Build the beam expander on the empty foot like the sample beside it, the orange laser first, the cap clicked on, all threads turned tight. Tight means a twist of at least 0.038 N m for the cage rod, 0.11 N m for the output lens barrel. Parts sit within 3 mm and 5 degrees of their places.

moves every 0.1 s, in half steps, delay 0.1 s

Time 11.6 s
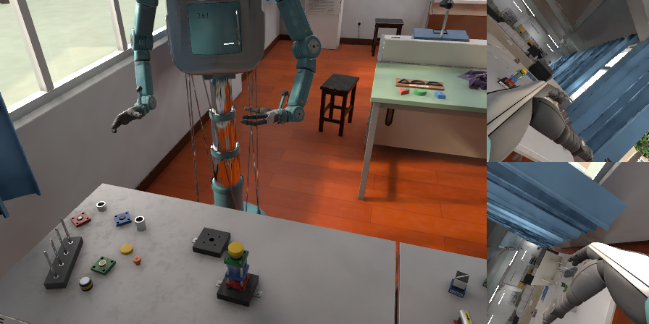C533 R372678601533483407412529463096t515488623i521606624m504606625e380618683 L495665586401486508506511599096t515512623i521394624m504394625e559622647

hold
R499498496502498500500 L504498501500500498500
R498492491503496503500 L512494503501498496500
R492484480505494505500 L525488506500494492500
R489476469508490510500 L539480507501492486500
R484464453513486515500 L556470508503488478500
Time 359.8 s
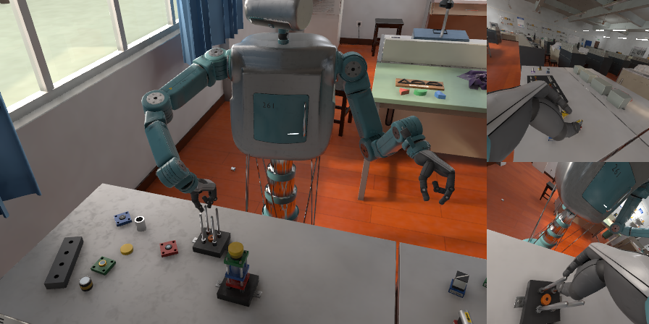C533 R459704494499600500589501546005t516533624i516562625m506543573e416634544 L621667452468562428409500541012t515472624i515434625m506456574e613686553

R500498500498616498500m500501501
R500498500498604498500e447478570
R500500500500592500500
R500500500500582500500e477464532
R502500502498570498500
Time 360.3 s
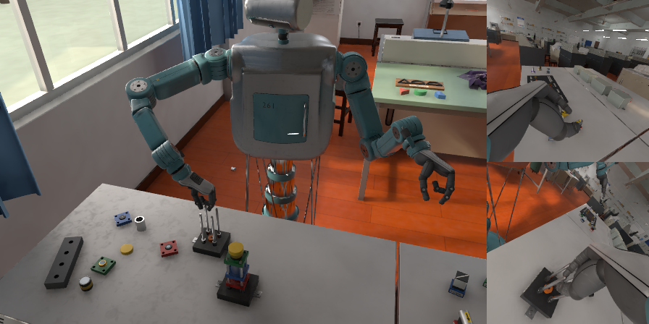C533 R459704494499600501589501455005t516533624i516562625m506543574e404628560 L621667452468562428409500541012t515472624i515434625m506456574e613686553

R502498502498562498500
R503500503500558498500e491510521
R504500501500564498500e492540529
R500500500500574500500e498560528
R497498497500580502500e506566518
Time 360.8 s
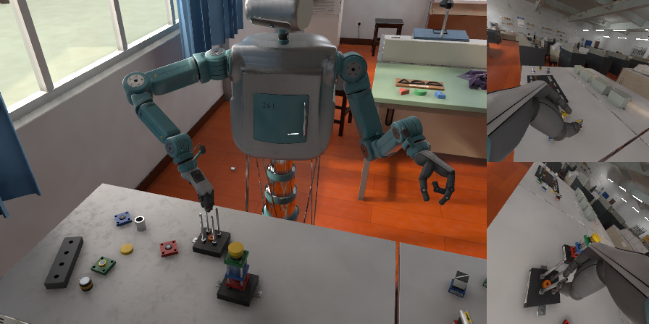C533 R460704495500600501549501413005t516533624i516562625m506543574e402632566 L621667452468562428409500541012t515472624i515434625m506456574e613686553

R497498497498592502500
R498500498498606500500
R498498498498616500500
R500500498500618500500i500501500e560550432
R500500500500590502500t499504500i500496500
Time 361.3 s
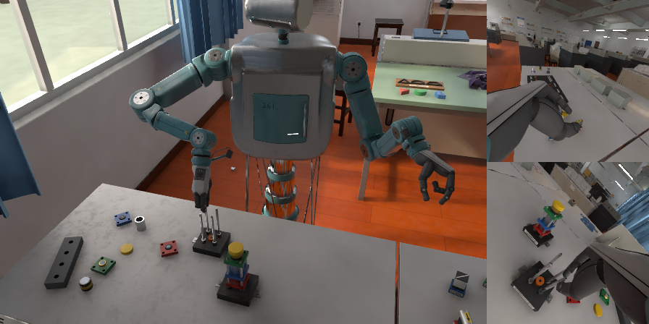C533 R459703494501600500461500408005t516533624i516562625m506543574e411647558 L621667452468562428409500541012t515472624i515434625m506456574e613686552

R502500500500544502500i500497500e528510465
Ri500496500
Rt500504500i500496500
Rt500499500
Ri500496500
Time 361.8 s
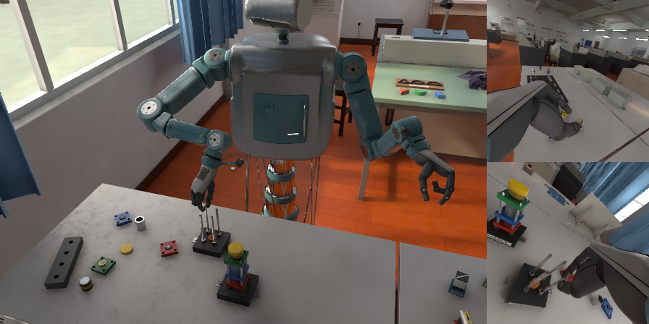C533 R459703494500600499435500424000t515536624i516558625m506543574e414648554 L621667452468562428409500541012t515472624i515434625m506456574e613686552

Rt500501500i500499500
Rt501506499i501496499m500500499
Rt501510497i501492497m500500497
Rt501512496i502490496
Rm500500497
Ri502490496m500500497
R500500500500470500500m500500497
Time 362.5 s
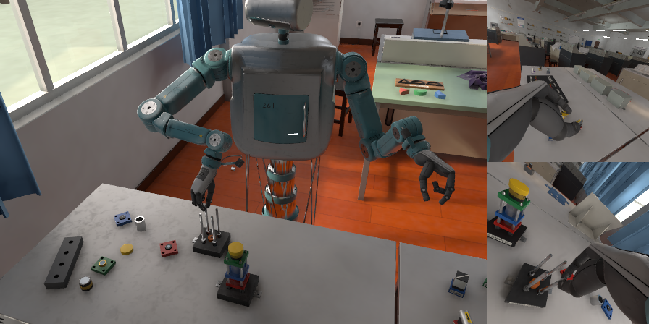C533 R459704494500600500435500424000t515537624i517555625m506544571e414648554 L621667452468562428409500541012t515472624i515434625m506456574e613686552

R500500498500424500500m500500497
R498500500500392500500m500500497
R500500500500382500500e450446559
R500500500500392500500m500500497
R500500500500410498500e479442514
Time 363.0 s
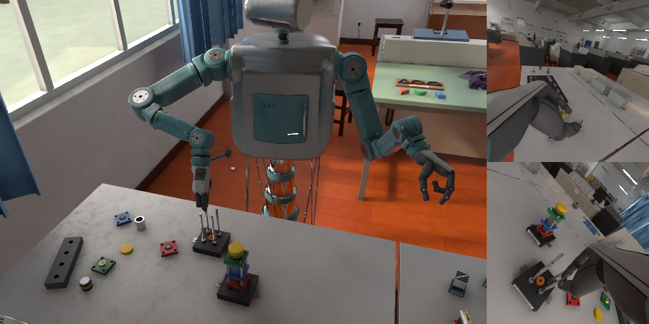C533 R459704494499600500507500400000t515537624i517555625m506544567e403638566 L621667452468562428409500541012t515472624i515434625m506456574e613686553

R500500500500422498500m500500497e490434490
R500500500500428500500
R500500500500434500500e506458475
R500500500500438500500m500501499
R498500498500440500500
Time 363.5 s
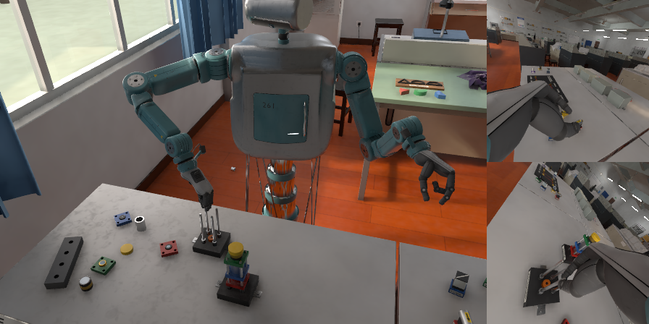C533 R459704494500600500568500427000t515538624i517555625m506544564e402625562 L621667452468562428409500541012t515472624i515434625m506456574e613686553

R500502498500434500500
R500500500500422500500
R500500500500412498500
R500500500500402498500e542522442
R502500500500390500500
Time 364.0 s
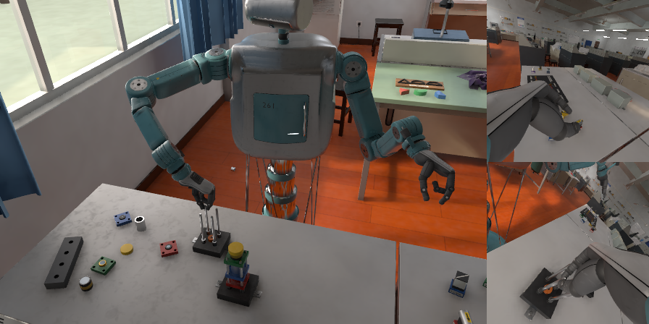C533 R459704494500600500599500486000t516538624i517556625m506545563e409631553 L621667452468562428409500541012t515472624i515434625m506456574e613686553

R502500500500382502500
R502500500502380502500e584508416
R502500502502380502500
R500500502502380502500
R500500502502380502500e575494449
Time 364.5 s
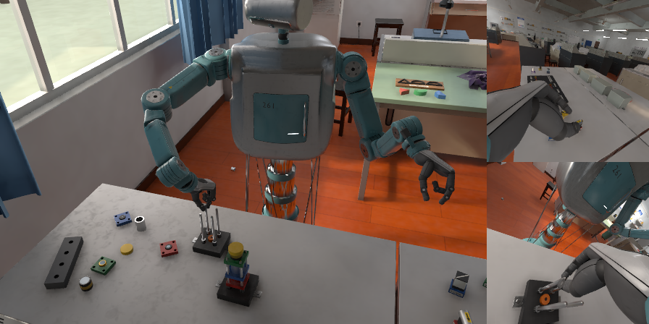C533 R460703494501600499569500572000t516538624i517556625m506545563e424633537 L621667452468562428409500541012t515472624i515434625m506456574e613686553

R500500502502384502500
R500500500502418502500
R500498500502464502500
hold
R500496500
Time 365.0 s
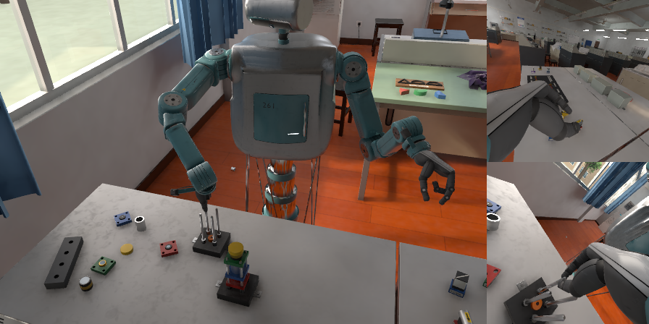C533 R460703494500600500497500600000t515538624i517556625m506545563e437632528 L621667452468562428409500541012t515472624i515434625m506456574e613686553

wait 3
R500498500
R500500500t501507498i501492497
Rt500503499i500497499
R500500500t500499500i500501500
Rt500499500i500501500
Rt500498500i500502500
Rt500498500i500502500
Rt500498500i500502500
Rt500498500m500500501
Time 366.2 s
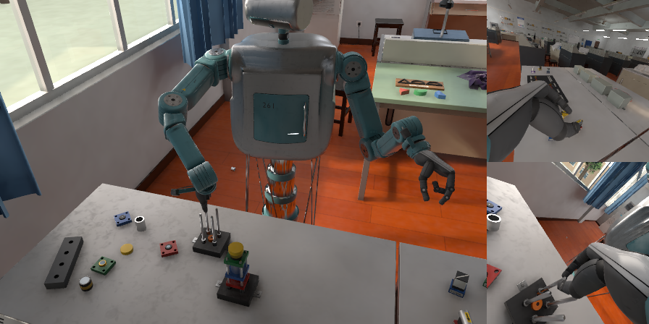C533 R460703494500600500497500600002t515535624i516559625m506545563e437632528 L621667452468562428409500541012t515472624i515434625m506456574e613686553

R500500500500508500500t500498500i499502500m500501503
R500500500500546500500m500500505e484500509
R500500500500588500500m500497506
R498500500500610500500t500499500m500498507
R498502500500614500500m500500504e427504551
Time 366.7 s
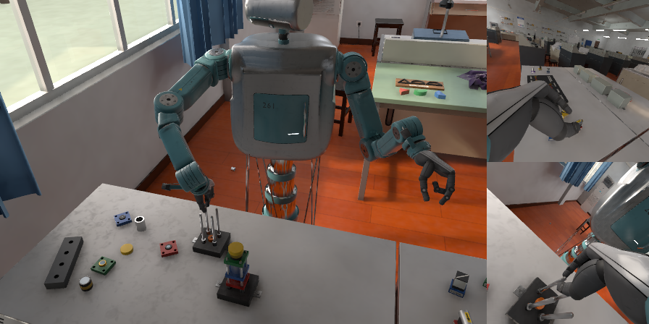C533 R460703494500600500548500588004t515533624i516561625m506543570e430633533 L621667452468562428409500541012t515472624i515434625m506456574e613686553

R500500500500614500500m500501504
R500498500498614498500e416494573
R500500500498614498500
R498500502500614498500m500500501
R500500500500612500500e443478573
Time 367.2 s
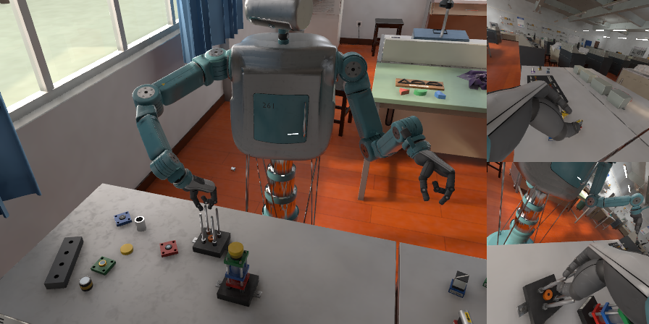C533 R459703494499600500599500513005t515533624i516561625m506544573e414632547 L621667452468562428409500541012t515472624i515434625m506456574e613686553

R500500500498608500500e454462561
R500498500498590500500
R502498502498570498500
R502498500498560498500
R502500502500556498500e492496517
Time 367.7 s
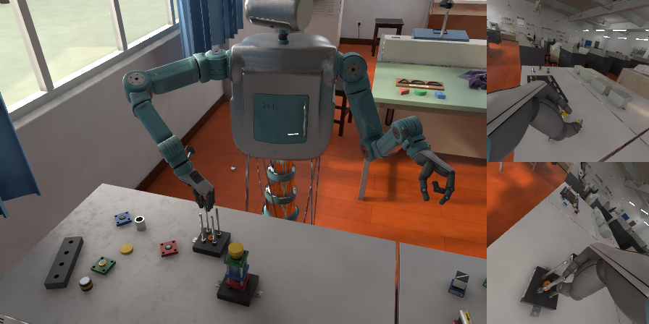C533 R459703494499600500574500433005t515533624i515561625m506544574e403624561 L621667452468562428409500541012t515472624i515434625m506456574e613686552

R502500502500560498500e493524521
R502502500500564500500e495546523
R498502498500568500500e500558520
R497500497500580500500e508562510
R498498500498598500500
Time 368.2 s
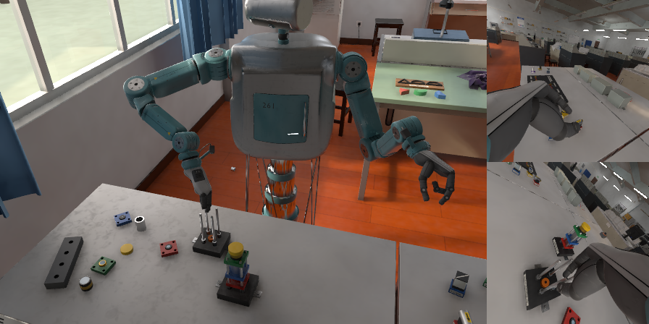C533 R459704494500600501523501403005t515533624i515561625m506544574e402635566 L621667452468562428409500541012t515472624i515434625m506456574e613686553

R500498498498610502500
R500498498498614502500
R500500500500590502500
R500500500500546502500
hold
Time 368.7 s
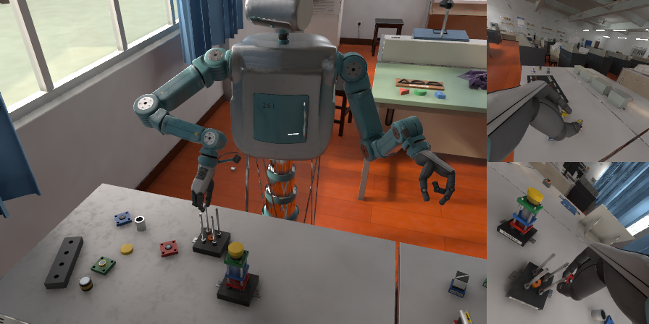C533 R459703494500600499446499416005t515533624i515561625m506544574e411646556 L621667452468562428409500541012t515472624i515434625m506456574e613686553

hold
hold
hold
R500504500502518498500
R502504500502532498500t500502500i500498500e522508476
R502504500500524500500t500504500i500495500
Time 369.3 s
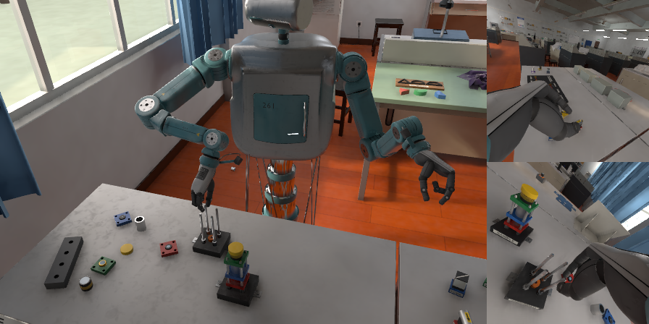C533 R459704494500600500439500421005t515533624i515561625m506544574e414647553 L621667452468562428409500541012t515472624i515434625m506456574e613686553

R500500500500510500500
R500500500t500504500i500495500
Rt500503500i500495500
Rt501500500i500498500
Rt501504499i501495498m500500499
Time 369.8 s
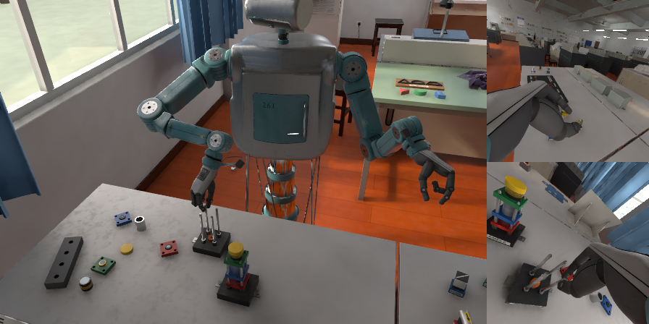C533 R459704494501600500433501426000t515536624i516556626m506544574e415647552 L621667452468562428409500541012t515472624i515434625m506456574e613686553

Rt501508497i501491496m500500497
Rt501511496i502489495
Ri502490496m500500497
R500500500500492500500i502490497m500500497
R500500500500450500500t501510497m500500497
R500500500500406500500m500500497
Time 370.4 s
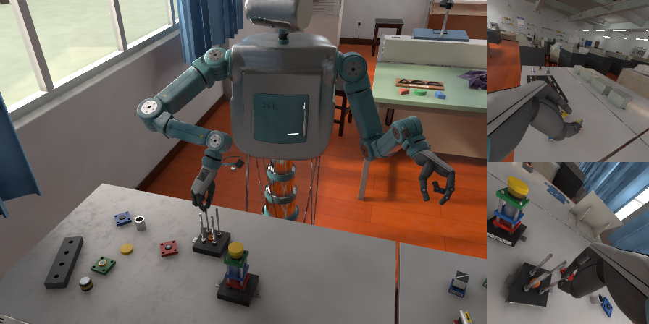C533 R459704494500600501444501417000t515537624i517555625m507544569e412646555 L621667452468562428409500541012t515472624i515434625m506456574e613686553

R500500500500384500500e442450565
R500500500500382500500m500500497
R500500500500394498500e468448534
R500500500500408498500
R500500500500418498500i501489496m500500497e493452492
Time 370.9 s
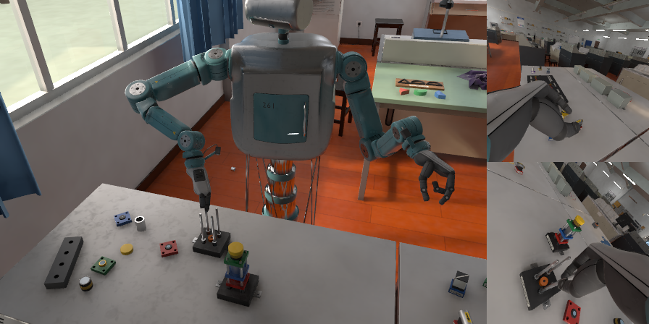C533 R460704494499600501537501407000t515537624i517555626m507544565e402633566 L621667452468562428409500541012t515472624i515434625m506456574e613686553

R500500500500426498500e500450480
R498500498498434500500
R498500498498438500500
R500500500500434500500
R500500500502424500500
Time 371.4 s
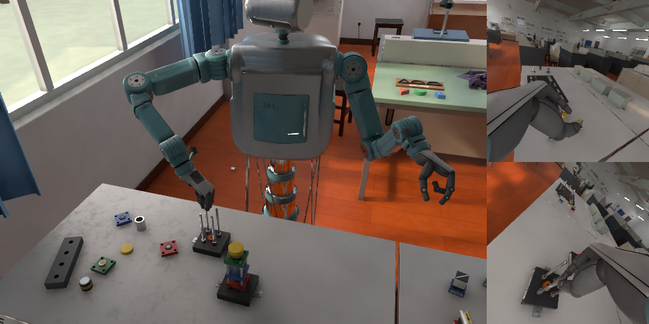C533 R459704494499600500584501446000t516537624i516555626m507544563e403628561 L621667452468562428409500541012t515472624i515434625m506456574e613686553

R500500500500416500500
R502500500500404500500e539520443
R502500500500392500500
R502500500502382500500
R502500500502378502500e582508416
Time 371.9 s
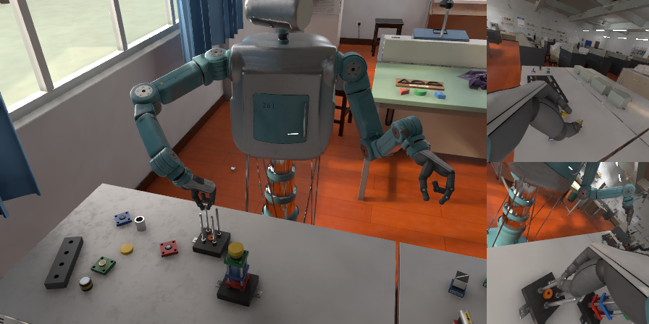C533 R460704494500600499595500532000t516537624i516555626m507544563e415633546 L621667452468562428409500541012t515472624i515434625m506456574e613686552

R502500502502378502500
R501500504502378502500e585496433
R501502504502378502500
R500500502502378502500
R500500502502404502500e543488473
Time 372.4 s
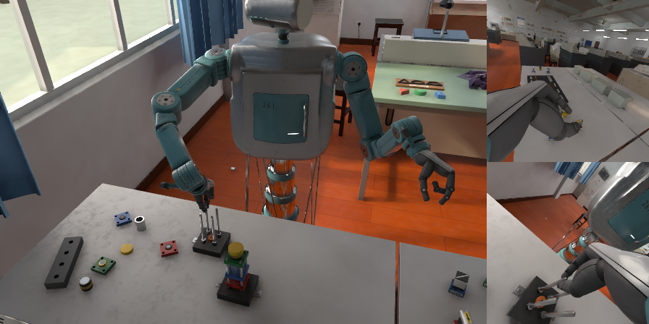C533 R460704494501600499515501599000t516537624i516555626m507544563e434633530 L621667452468562428409500541012t515472624i515434625m506456574e613686553

R500498502502450502500
hold
R500496502
hold
hold
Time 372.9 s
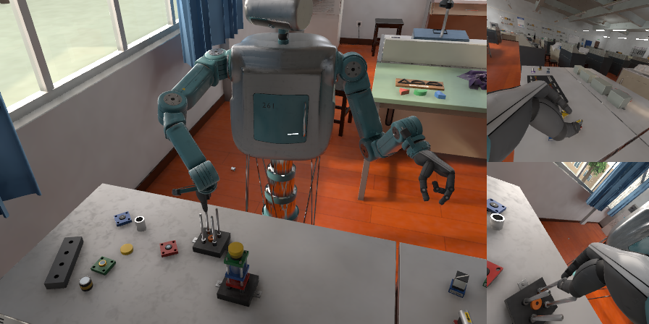C533 R460703494500600499493501600000t516537624i516555626m507544563e437631528 L621667452468562428409500541012t515472624i515434625m506456574e613686553

hold
hold
R500498500
R500496500
R500496500
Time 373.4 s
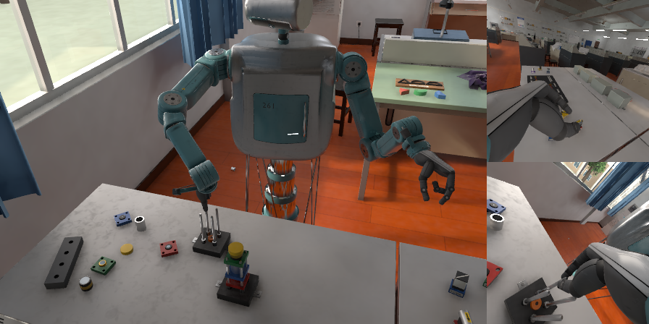C533 R460703494500600500493500600000t516537624i516555626m507544563e437631528 L621667452468562428409500541012t515472624i515434625m506456574e613686553

R500496500
hold
hold
hold
hold
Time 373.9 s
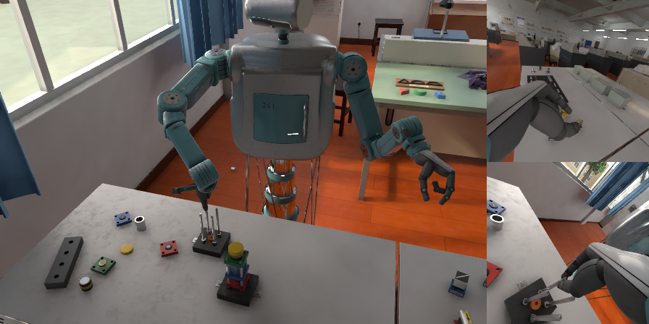C533 R460702494500600500493500600000t516537624i516555626m507544563e437631528 L621667452468562428409500541012t515472624i515434625m506456574e613686553

Rt499510497m500501499
hold
hold
R500494500
R500486500
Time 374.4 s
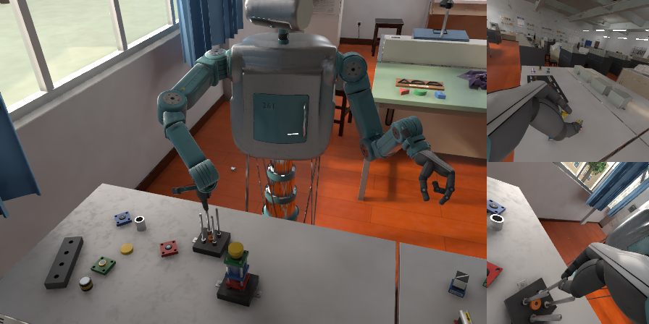C533 R460702494500600500493500600000t513537624i516555626m507545562e436630528 L621667452468562428409500541012t515472624i515434625m506456574e613686553

R500478500
R500474502
R500476502500502500500t503510497
R498480502500506500500
R495486503500510500500
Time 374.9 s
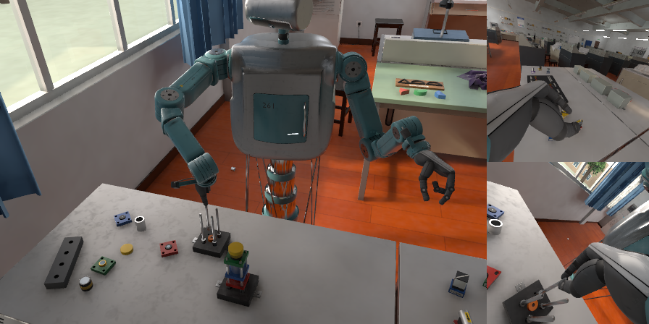C533 R460696495500600499495501600000t514537624i516555626m507545562e434628529 L621667452468562428409500541012t515472624i515434625m506456574e613686553

R493492505500516500500
R492496508500520500500
R490498510500524500500
R487496511500530500500
R487494513500534500500
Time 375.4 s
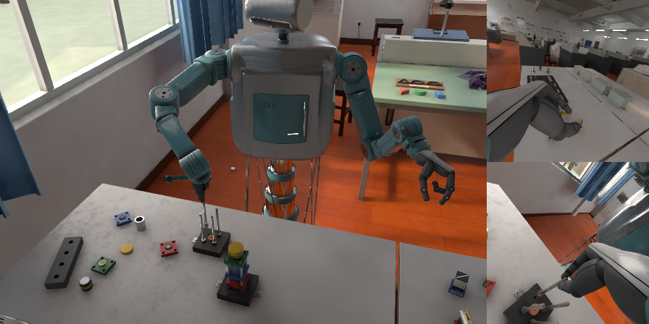C533 R457695497500600499515501599000t514537624i516555626m507545562e429628532 L621667452468562428409500541012t515472624i515434625m506456574e613686553

R484494515500538500500
R482494515500544498500e461494528
R480494516500548498500e458492534
R480492516500550500500
R482494508500552500500
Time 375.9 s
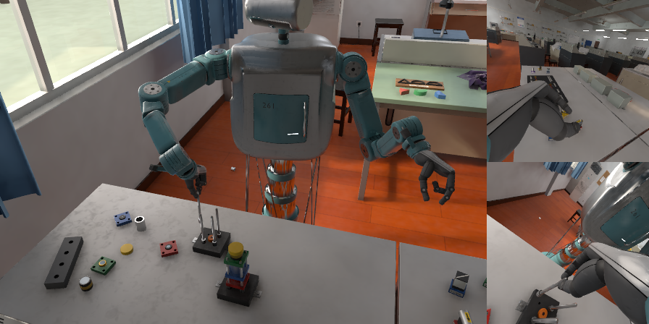C533 R452693501500600499553501585000t514537624i516555626m507545562e418626540 L621667452468562428409500541012t515472624i515434625m506456574e613686553

R482496498500554500500
R482496490500556498500
R481498485500560498500e473496531
R479498483500564500500
R477496483500568500500
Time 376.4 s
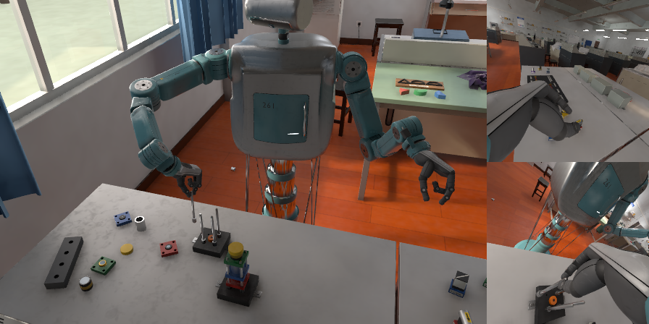C533 R447692498499600500589501545000t514537624i516555626m507545562e410626549 L621667452468562428409500541012t515472624i515434625m506456574e613686553

R477496483500570500500
R475498482500572500500
R476496480500574500500e471490547
R478496481500574500500e473486547
R478496481498574500500e475486546
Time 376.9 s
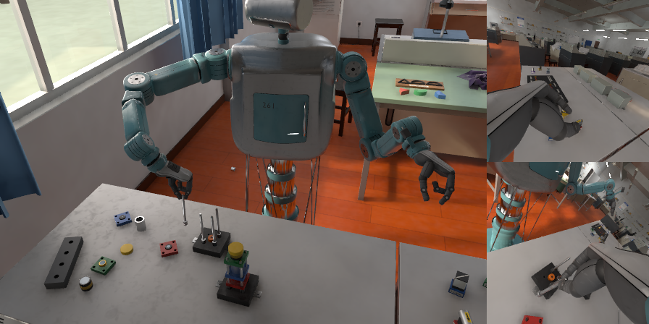C533 R441691493499600501598501481000t514537624i516555626m507545562e403625561 L621667452468562428409500541012t515472624i515434625m506456574e613686553

R477498483498572500500
R477496483500572500500
R477496483500570498500t503511496i502490496
R479496483500566500500
R481496483500562500500
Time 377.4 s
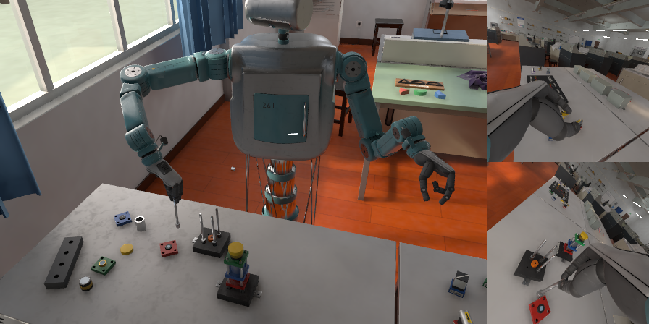C533 R435691489499600501567501426000t515537624i517555625m507545562e399622570 L621667452468562428409500541012t515472624i515434625m506456574e613686553

R483498486498558500500
R484498488498554500500e496484509
R484498488500548500500
R486498489500544498500
R488498489500540500500
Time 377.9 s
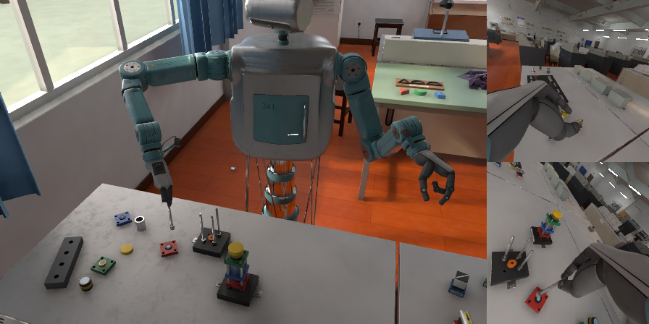C533 R431690485500600500530500405000t515537624i517555625m507545562e398619572 L621667452468562428409500541012t515472624i515434625m506456574e613687552

R490498492500534500500
R491498494500528500500
R493500494500524500500
R495500495500518500500
R497498497500514500500
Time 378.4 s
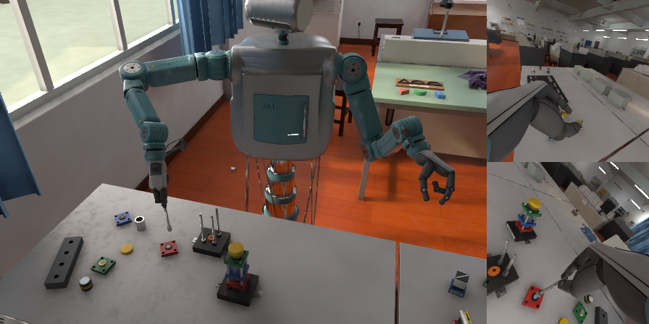C533 R429690483500600500502500400000t515538624i517555625m507545562e398620570 L621667452468562428409500541012t515472624i515434625m506456574e613687552

R497498497500510500500
R497500497500508500500
R498500500500506500500
hold
R500500500500502500500
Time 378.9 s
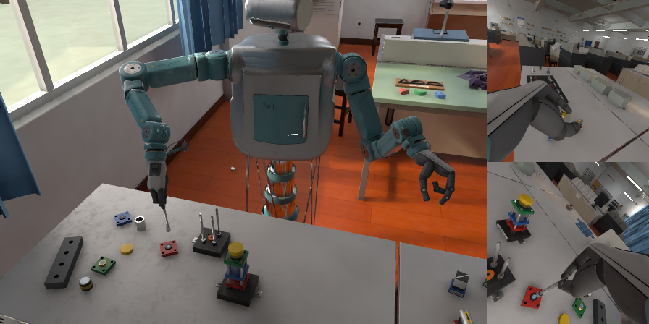C533 R428690483500600500495500400000t515538624i517555625m507545562e398620570 L621667452468562428409500541012t515472624i515434625m506456574e613687552

hold
hold
hold
B501497500
Rt503510497 B502488499
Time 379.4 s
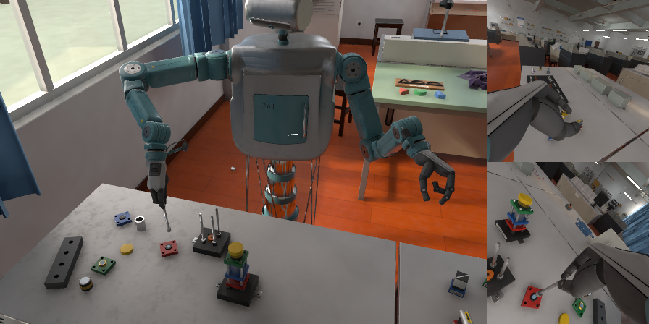C533 R428690483500600500495500400000t515538624i517555625m507545562e398620570 L621667452468562428409500541012t515472624i515434625m506456574e612687552

R498500500 B503476498
B505464496
B506454495
B508446495
B509440495
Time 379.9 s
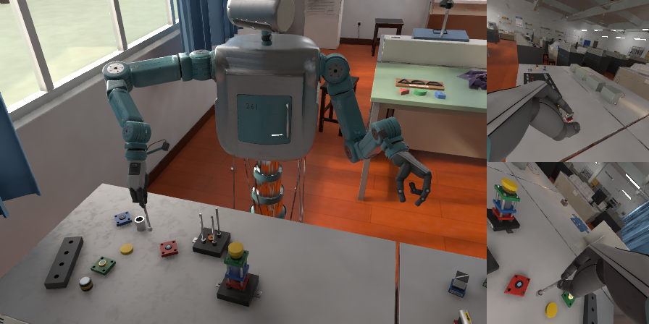C533 R406690485500600500493500400000t516537624i517555625m507545562e377620572 L598667452467562429409500542012t515472624i515434625m506456574e591687551

B509437494
B508438494
B508441494
B507446495
B507453496
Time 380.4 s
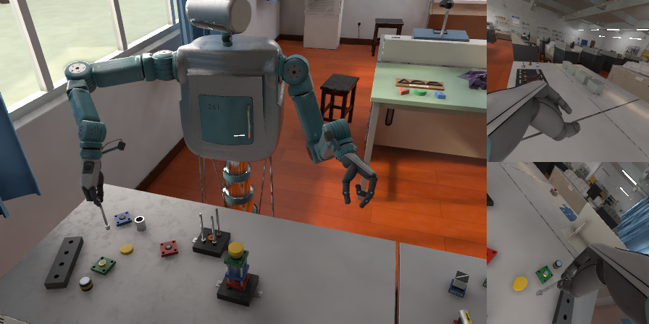C533 R370690488500600500491500400000t516537624i517555625m507545562e343620577 L561667451465562429410500544012t515472624i515434625m506456574e557687551

B505463496
B504474497
B502486499
hold
hold
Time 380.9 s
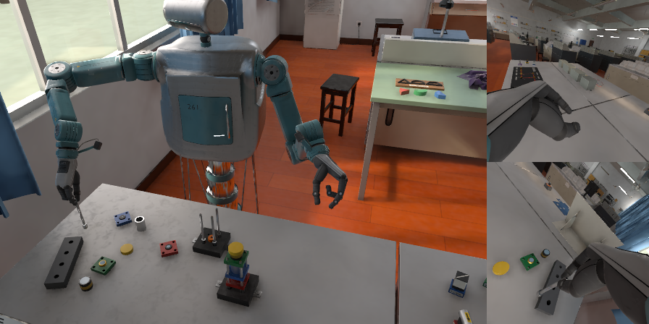C533 R356690490500600500490500400000t516537624i517555625m507545562e331620578 L547667451465562430411500545012t515472624i515434625m506456574e544687551

hold
hold
hold
hold
hold
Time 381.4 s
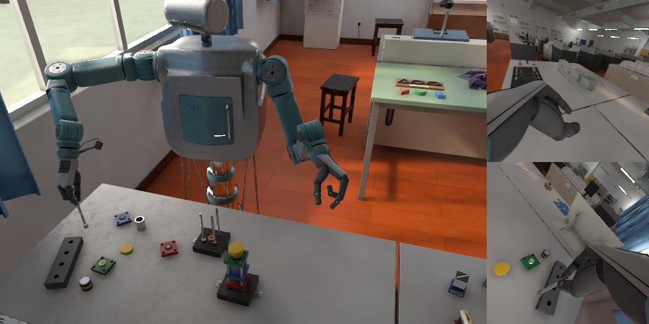C533 R357690490500600500490500400000t516537624i517555625m507545562e331620578 L548667451465562430411500545012t515472624i515434625m506456574e544687551

R499500496
R496500491500502500500
R493502484
R493502476500504500500
R489502467500506500500
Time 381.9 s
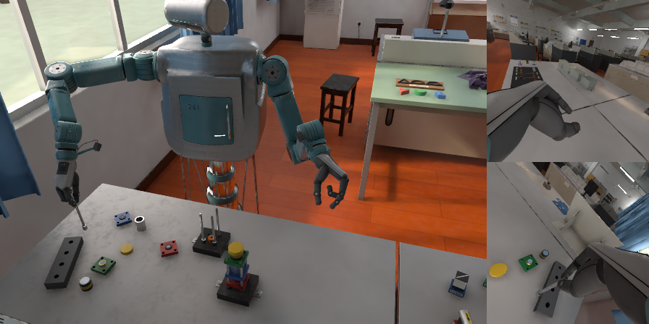C533 R356690487500600500489500401000t516537624i517555625m507545562e332620575 L548667451465562430411500545012t515472624i515434625m506456574e544687551

R486502460500506500500
R482504451500508500500
R480506444500510500500
R479506440498510502500
R479504438498510502500
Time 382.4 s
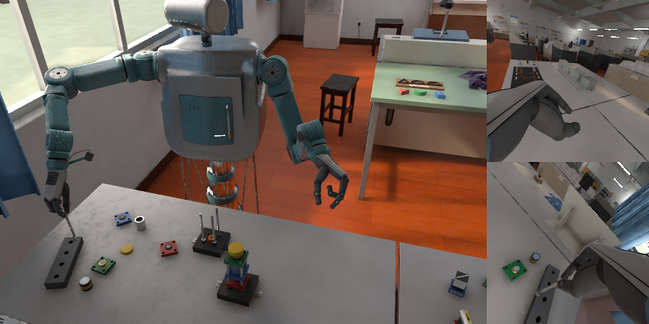C533 R351692473500600500481500402000t516537624i517555625m507545562e337622564 L548667451465562430411500545012t515472624i515434625m506456574e544687551

R479504438500510500500e533504446
R479504440500510500500e536502447
R478504442500510502500
R481504447498508502500
R485508456498506500500
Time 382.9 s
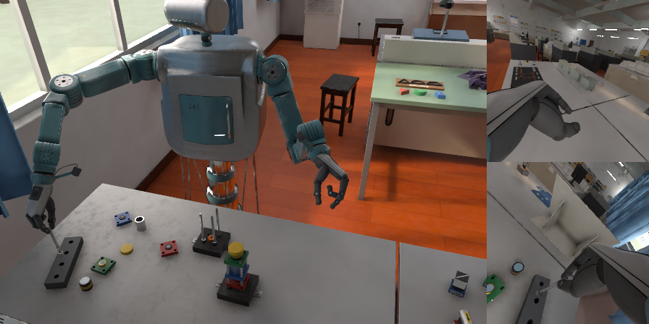C533 R346693458500600500473500404000t516537624i517555625m507545562e346624551 L548667451465562430411500545012t515472624i515434625m506456574e544686551

R487508464500506500500
R490512473
R494514482500504502500
R496518489
R497518493
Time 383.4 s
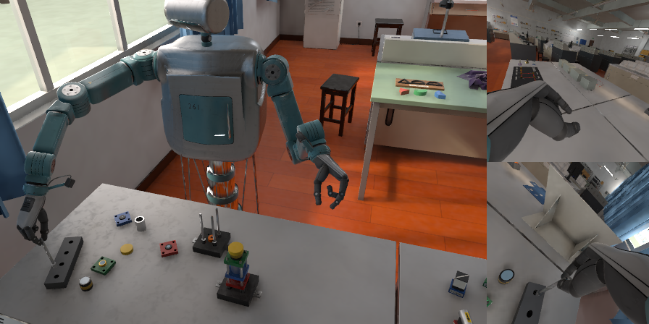C533 R343696452500600501469501405000t516537624i517555625m507545562e353627545 L548667451465562430411500545012t515472624i515434625m506456574e544686551

R498516498t500510497
R498510500
R500504500
R500502500
hold
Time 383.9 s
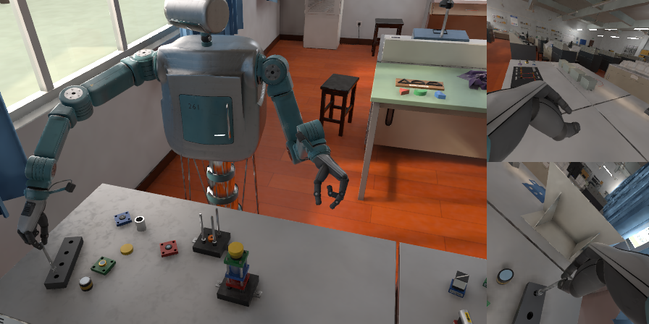C533 R343699451500600500469500405000t515537624i517555625m507545562e354630543 L548667451465562430411500545012t515472624i515434625m506456574e544686551

hold
hold
R500502498
hold
R501504496t502510496
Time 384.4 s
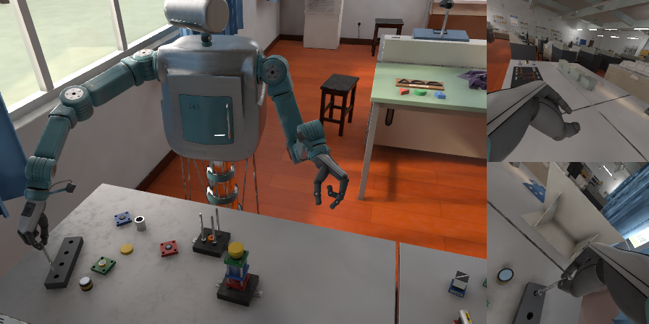C533 R343699451500600500469500405000t515537624i517555625m507545562e355630543 L548667451465562430411500545012t515472624i515434625m506456574e544686551

R501506496
R500508498
R498508498
R500508498
R500510500
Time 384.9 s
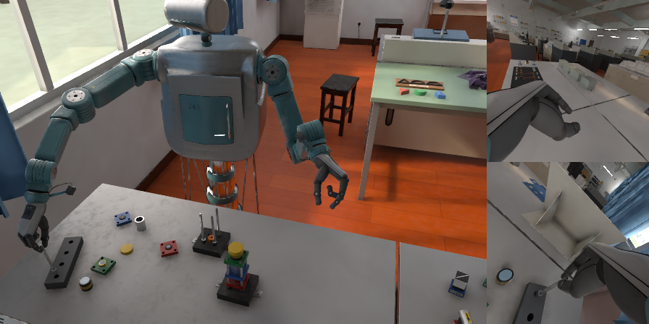C533 R343701450500600500469500405000t515537623i517555625m507545562e357632542 L548667451465562430411500545012t515472624i515434625m506456574e544686551

R500508500
R500506500
R500504500
R500504500
hold
